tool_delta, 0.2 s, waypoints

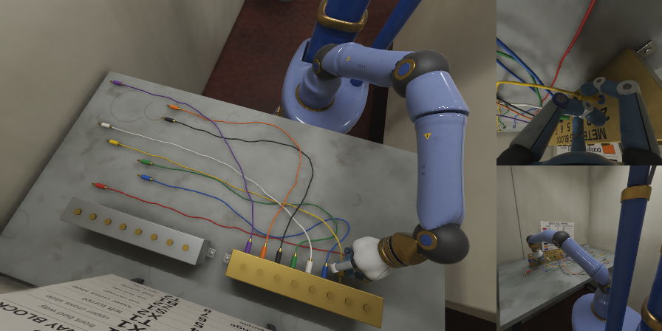R 246 631 -36, -36 91 -20, -19 -29 -94, 20, tips 0 28 101, 12 4 130, -12 4 130. Base. Camera 676, 2 94 35, 100 -2 0

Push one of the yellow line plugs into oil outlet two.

R498503503500500500485t500500500i489499493m511499494 B500500500
